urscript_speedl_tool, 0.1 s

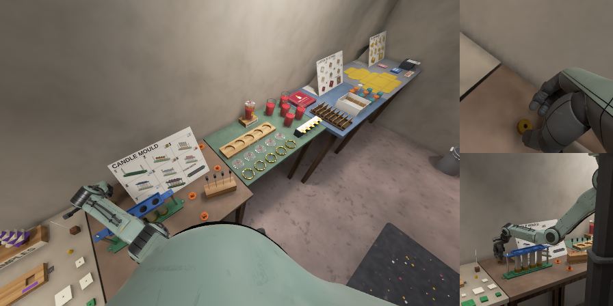R -633 819 346, 0 100 0, -61 0 79, 36, tips 20 29 149, 31 84 150, 8 84 150, -13 48 80. Base. Camera 874, 0 78 63, 100 0 0

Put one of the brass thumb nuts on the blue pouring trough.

speedl(in_tool([0.003, -0.001, 0.032, 0.00, 0.00, 0.00]), a=5)
rq_move(174)
set_thumb([0.000, 0.000, 0.000])
set_index([0.000, 0.000, 0.000])
set_middle([0.000, 0.000, 0.000])
set_ring([0.000, 0.000, 0.000])
set_base([0.000, 0.000, 0.00])
